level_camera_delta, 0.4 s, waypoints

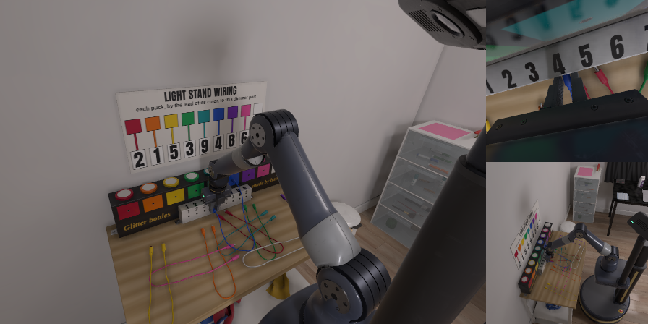R -84 673 801, -12 98 18, 84 1 53, 16. Base. Camera 712, 3 49 87, 100 -5 0

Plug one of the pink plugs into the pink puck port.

R500496499500500500508 B500500500
